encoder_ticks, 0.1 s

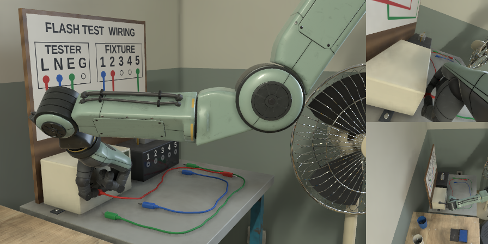R joints -65 25 66 -40 -100 126, 448 428 917, 26 14 -96, 49 -87 1, 0, tips 19 44 128, 24 68 131, 8 54 76, -13 52 67. Torso joints 797. Base. Camera -323 498 1234, 93 -32 -20, -33 -94 0
1312,2333,2803,1595,906,3485,0,19,44,128,24,68,131,8,54,76,-13,52,67,797,0,0,2048

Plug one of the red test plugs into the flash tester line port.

1316,2315,2837,1596,923,3449,0,25,64,116,29,47,117,8,54,76,-13,52,67,797,0,0,2048
